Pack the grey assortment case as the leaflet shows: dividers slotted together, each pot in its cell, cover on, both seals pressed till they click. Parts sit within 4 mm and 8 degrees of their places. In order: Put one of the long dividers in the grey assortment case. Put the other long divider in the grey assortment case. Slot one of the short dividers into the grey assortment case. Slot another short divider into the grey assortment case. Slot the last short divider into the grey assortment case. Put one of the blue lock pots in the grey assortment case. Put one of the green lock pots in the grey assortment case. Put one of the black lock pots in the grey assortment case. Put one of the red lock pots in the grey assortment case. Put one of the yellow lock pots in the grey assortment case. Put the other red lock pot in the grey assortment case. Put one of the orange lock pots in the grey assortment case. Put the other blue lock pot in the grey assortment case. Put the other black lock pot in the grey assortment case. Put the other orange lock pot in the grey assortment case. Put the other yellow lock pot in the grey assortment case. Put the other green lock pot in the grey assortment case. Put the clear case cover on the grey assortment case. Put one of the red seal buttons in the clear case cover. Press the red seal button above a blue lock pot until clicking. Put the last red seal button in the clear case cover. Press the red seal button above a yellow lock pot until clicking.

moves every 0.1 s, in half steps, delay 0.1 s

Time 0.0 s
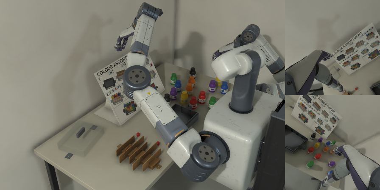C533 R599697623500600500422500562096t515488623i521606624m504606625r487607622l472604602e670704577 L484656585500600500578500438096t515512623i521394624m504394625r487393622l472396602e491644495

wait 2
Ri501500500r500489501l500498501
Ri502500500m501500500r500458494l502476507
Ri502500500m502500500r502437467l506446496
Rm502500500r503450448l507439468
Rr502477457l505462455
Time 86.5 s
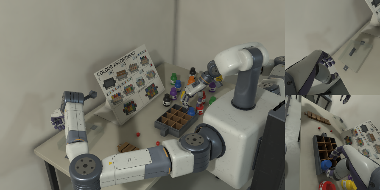C533 R558737594498600502403498478043t515517624i524575625m506575625r490540559l479539554e663686593 L417713520500600500568500427030t515476624i521431626m504431625r488430622l472428609e454679423

R589486567499502497500i499500500r500500502l500500502
R595498574497502497500
R597502575r500500502
R590506570r500500502l501500502
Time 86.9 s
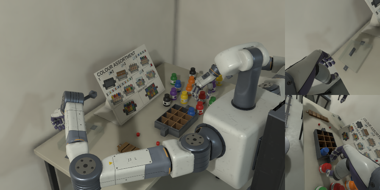C533 R573733605499600501402499479042t515518624i524575625m506576625r490540563l478539557e674681586 L417713520500600500568500427030t515476624i521431626m504431625r488430622l472428609e454679423

R579512561499500497500r500500502
R553522539r500500502
R526528520l500500501
R507524505
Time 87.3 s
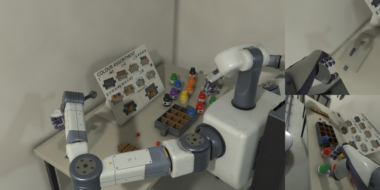C533 R589735617500600500402500479042t515518624i523575625m506576625r490540565l479539559e679678581 L417713520500600500568500427030t515476624i521431626m504431625r488430622l472428609e454679423

R499514502
hold
hold
hold
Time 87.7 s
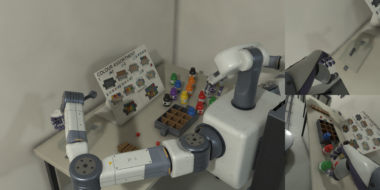C533 R589738618500600500402500479042t515518624i523575625m506576625r490540566l479539559e679679581 L417713520500600500568500427030t515476624i521431626m504431625r488430622l472428609e454679423

R500504500t500505500i500496500m500495500
R499510502
R499522502i500496500m500495500
R498530504t499504500i500496500m500495500
R499528502i500496500m500495500
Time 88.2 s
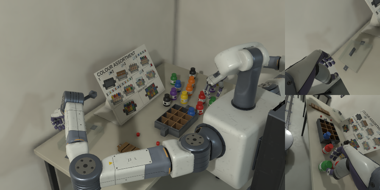C533 R589740618500600500402500479034t516522624i523572625m506571625r490540566l479539559e678679581 L417713520500600500568500427030t515476624i521431626m504431625r488430622l472428609e454679423

R499520502t500503500i500496500m500495500
Rt500504500i500496500m500495500
Rt500504500i500496500m500495500
Rt500499500i500496500m500500499
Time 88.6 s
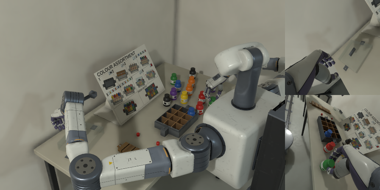C533 R589744618500600500402500479025t515526624i523567625m506565625r490540566l479539559e678680582 L417713520500600500568500427030t515476624i521431626m504431625r488430622l472428609e454679423

Rt500504499i500499500m500498499
R500502500t501510498i500498499m500496498r500500498l500500498
Rt501514496i499496498m500494498r500500497l501500497
Rt501510498i499496499m500495499
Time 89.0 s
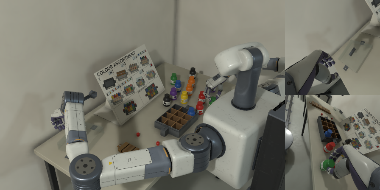C533 R589744618500600500402500479023t515527624i524566625m506564625r490540565l479539558e678680582 L417713520500600500568500427030t515476624i521431626m504431625r488430622l472428609e454679423

Rt501510498i499495499m500494498r500500497l501501497
Rr500500497
R500494500t501512497l500500498
R500484500r500500497l500500498
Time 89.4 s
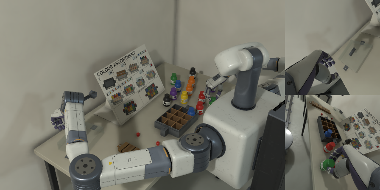C533 R589744618500600500402500479022t515527624i523565625m506563625r490540561l479540555e678680582 L417713520500600500568500427030t515476624i521431626m504431625r488430622l472428609e454679423

R500462500l500500498
R500436500i500494499r500501497l500501498
R495412496t501512497m499494498l500501498
R489398491t501513497i499494498m499493498
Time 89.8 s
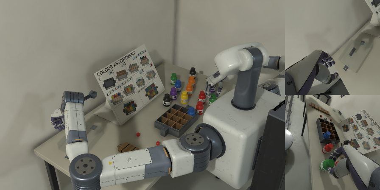C533 R589736618500600500402500479022t515527624i524565626m506563625r490541558l479540552e679678581 L417713520500600500568500427030t515476624i521431626m504431625r488430622l472428609e454679423

R469410474499500497500t501514497i499493498r499501499l500501499
R445438455501500492500t501514496
R422470437501498487500r499501499
R410488430502498486500r500501499e439516553
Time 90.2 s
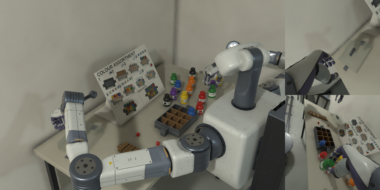C533 R584722614502600500402502479022t515527624i524565625m506563625r490542557l478541551e677679583 L417712520500600500568500427030t515476624i521431626m504431625r488430622l472428609e454679423

R407498427502498486500e427514556
R408498425501500487500e421510554
R410500426501500487500
R410500426501500487500
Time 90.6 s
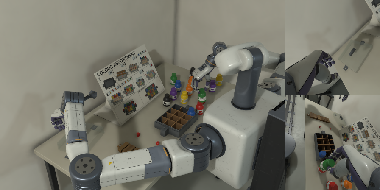C533 R565720598512599502403513478021t515528624i524565625m506563625r490542556l478541551e659682596 L417713520500600500568500427030t515476624i521431626m504431625r488430622l472428609e454679423

R412502429503500488500
R419502434502500490500
R438506451501500492500
R465514470
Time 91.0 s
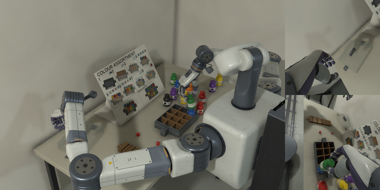C533 R549720586520598503405520478021t515528624i524565625m506563625r490542556l478541551e640684603 L417713520500600500568500427030t515476624i521431626m504431625r488430622l472428609e454679423

R486518488
R497516497500500500500
R500510500
hold
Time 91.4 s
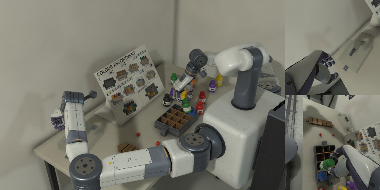C533 R546723583522598503405522478021t515528624i524565625m506563625r490542556l478541551e637685604 L417713520500600500568500427030t515476624i521431626m504431625r488430622l472428609e454679423

R500502500
hold
hold
R500500500
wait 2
R504516502501500503500
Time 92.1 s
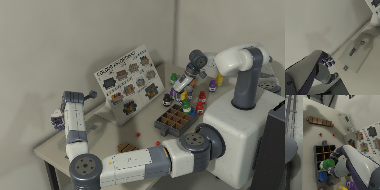C533 R546724583522598503405522478021t515528624i524565625m506563625r490542556l478541551e637686604 L417713520500600500568500427030t515476624i521431626m504431625r488430622l472428609e454679423

R507530503502500505500
R507542503
R504540502
R500532500t500513497i498493498m501493497r500501500
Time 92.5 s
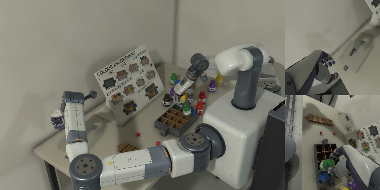C533 R547730583520598504404520478021t515528624i524565625m506563625r490542556l478541551e640688603 L417713520500600500568500427030t515476624i521431626m504431625r488430622l472428609e454679423

R497522501e504500500
R494512500
R490508498
R490506498
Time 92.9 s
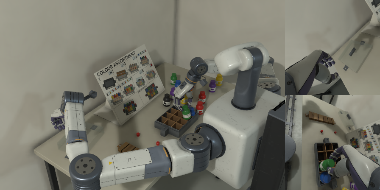C533 R546733583520598504404520478022t515527624i523565625m507563625r490543556l478541551e640688603 L417713520500600500568500427030t515476624i521431626m504431625r488430622l472428609e454679423

R496508500499500502500
R510516502499500513500
R523524503496500524500
R529530503495500533500
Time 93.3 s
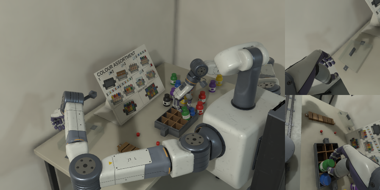C533 R546736583515599503404516478022t514527624i523565625m507563625r490543556l478541551e641689602 L417713520500600500568500427030t515476624i521431626m504431625r488430622l472428609e454679423

R524532504495500533500
R516530502497500523500
R506524500
R500516500t502514496m499493497
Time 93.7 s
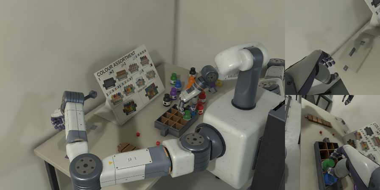C533 R550742584497600501403498478022t514527624i523565625m507563625r490543556l478541551e656691596 L417713520500600500568500427030t515476624i521431626m504431625r488430622l472428609e454679423

R500510500
hold
hold
R500502500
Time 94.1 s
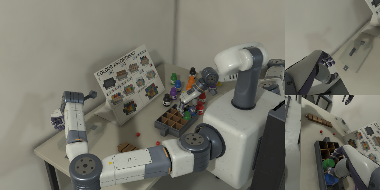C533 R550743584497600501403497478022t515527624i523565625m506563625r490543556l478541551e656691596 L417713520500600500568500427030t515476624i521431626m504431625r488430622l472428609e454679423

hold
hold
Rt500507499i500497499m500497499
R501498498t500500501i500499500m500499500
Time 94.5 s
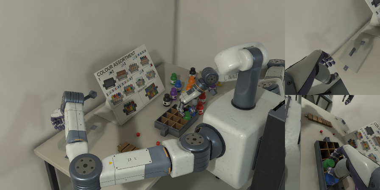C533 R550743584497600501402498478022t515527624i523565625m506563625r490543556l478541551e656691596 L417713520500600500568500427030t515476624i521431626m504431625r488430622l472428609e454679423

R500492500t500498500i500502500m500502500
R500484500t500496500i500504500m500504500
R499476502t500491499i500510500m500512500r500499502l500499501
R498468506r500500504l501497503
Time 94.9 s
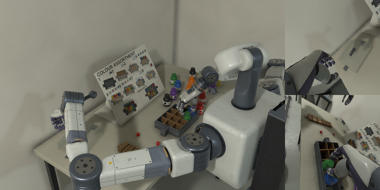C533 R550741584497600501403498478032t515522625i523570625m506568625r490543557l478541551e656690597 L417713520500600500568500427030t515476624i521431626m504431625r488430622l472428609e454679423

R488460523t500496500i500505500r500499504l501498505
R475456546r500497504l500499503
R459468574499500497500r500497504l500500502
R449484591t500501500r500499504l501499502
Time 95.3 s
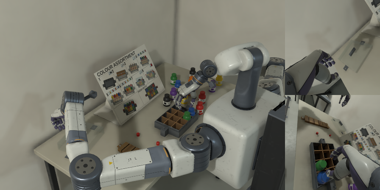C533 R546733591498600501402498478043t515518624i523575625m506575625r490540562l478539556e652690599 L417713520500600500568500427030t515476624i521431626m504431625r488430622l472428609e454679423

R445496603r500501503l501500502
R446500603r500500502e431506521
R446502603501502498500r500500502l500500502e424502521
R446500603501502498500
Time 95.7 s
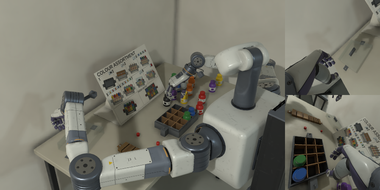C533 R537733608499600500402499478042t515518624i523575625m506575625r490540565l479539558e642691602 L417713520500600500568500427030t515476624i521431626m504431625r488430622l472428609e454679423

R450506594
R457512582l500501501
R472522551
R487526525
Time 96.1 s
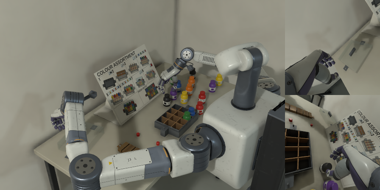C533 R528734625500600499402500478042t515518624i523575625m506575625r490540566l479539559e628692604 L417713520500600500568500427030t515476624i521431626m504431625r488430622l472428609e454679423

R497522507
R501514503
hold
hold
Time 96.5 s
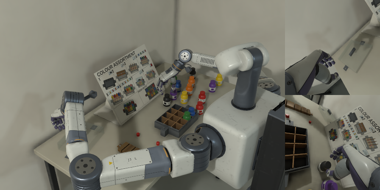C533 R527738627500600500402500479042t515518624i523575625m506575625r490540566l479539560e625694604 L417713520500600500568500427030t515476624i521431626m504431625r488430622l472428609e454679423

hold
R500504500t500505500i500495500m500495500
R502512501
R503522499t500505500i500495500m500495500
R503530499t500504500i500495500m500495500
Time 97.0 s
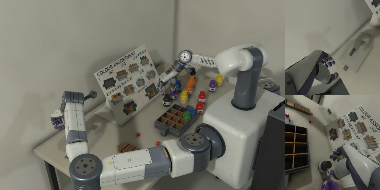C533 R527740627500600500402500479033t515523624i523570625m506571625r490540566l479539560e625695604 L417713520500600500568500427030t515476624i521431626m504431625r488430622l472428609e454679423

R503528499t500504500i500495500m500495500
R500520500t500504500i500495500m500495500
Rt500505500i500495500m500495500
R500504500t500500499i501500500m500495500
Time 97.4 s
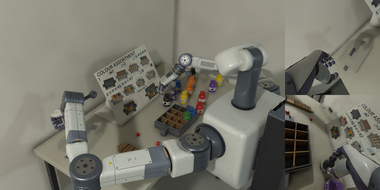C533 R527744627500600500402500479024t515526625i523565626m506565626r490540566l479539560e625697604 L417713520500600500568500427030t515476624i521431626m504431625r488430622l472428609e454679423

Rt500503499i500499499m500499499
Rt501509498i499496499m500497498r500500498l500500499
Rt501515497i499494499m500495498r500500497l501500497
Rt501511498m500496499
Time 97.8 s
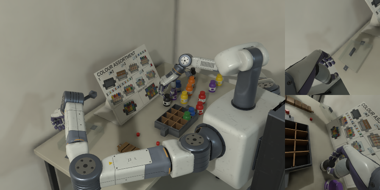C533 R527744627500600500402500479022t515527624i523565625m506564625r490540565l479539558e626697604 L417713520500600500568500427030t515476624i521431626m504431625r488430622l472428609e454679423

Rm500495498r500500497l501501497
Rr500500497
Rt501511497r500500497l500500498
R500494500i499494498r500500497l500500498
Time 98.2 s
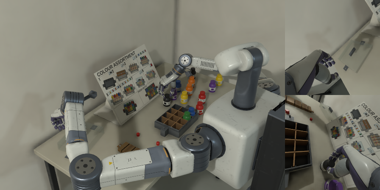C533 R527744627500600500402500479022t515527624i524564626m506564625r490540561l479540556e626697604 L417713520500600500568500427030t515476624i521431626m504431625r488430622l472428609e454679423

R500480500l500500498
R499452502r500501497l500501498e498476506
R499420502t501512497l500501498e497464507
R503398488499500497500l500501498e501454507
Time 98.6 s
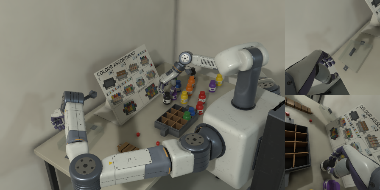C533 R527739627500600500402500479022t515527624i524564625m506564625r491541558l479541553e626695604 L417713520500600500568500427030t515476624i521431626m504431625r488430622l472428609e454679423

R506394466500500496500m500494498r499501498e504456506
R512416436501500492500t501513497l500501499e514462504
R518450404503500488500t501514497i499493498r499501499e526472500
R524484384502498486500r500502499e527484498
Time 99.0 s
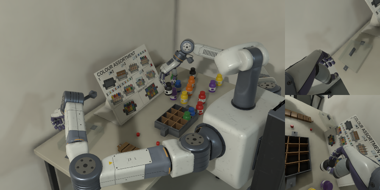C533 R530720617504600501402504479022t515527624i524564625m507564625r490542556l478542551e628686605 L417713520500600500568500427030t515476624i521431626m504431625r488430622l472428609e454679423

R526496374500498485500t501514496e522486498
R525500376500500485500
R526502374501500483500
R525500378502498484500
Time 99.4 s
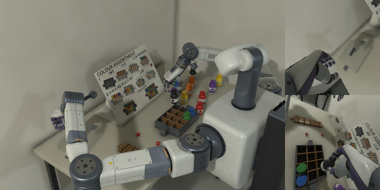C533 R534720596513599502403513478022t515528624i524564625m507564625r490543556l478542551e631684605 L417713520500600500568500427030t515476624i521431626m504431625r488430622l472428609e454679423

R522500384502498486500
R519506408500500489500
R511516442499500493500
R506520474
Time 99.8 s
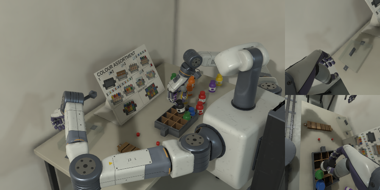C533 R539721575522598503405522478022t515528624i524564625m507564625r490543556l478542551e628683605 L417713520500600500568500427030t515476624i521431626m504431625r488430622l472428609e454679423

R501516492
R501510498
hold
R500502500
